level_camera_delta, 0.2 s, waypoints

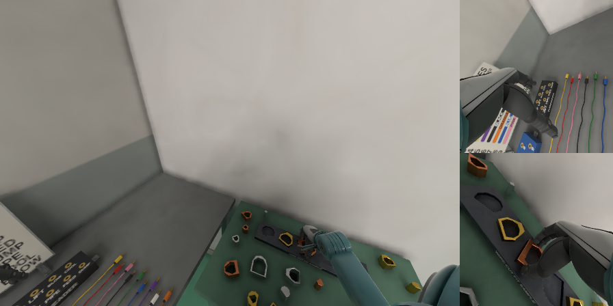R 316 658 362, 1 100 0, 21 0 98, 53, tips 16 12 124, 24 80 125, 6 80 125. L -471 433 113, 0 100 0, 42 0 -91, 96, tips 15 12 123, 21 -106 124, 4 -106 125. Base. Head -25 30. Camera 690, 0 50 87, 100 0 0

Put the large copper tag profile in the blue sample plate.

R500499500500500500501t500499500i500501500m500501500 L500500500 B500500500 E501501
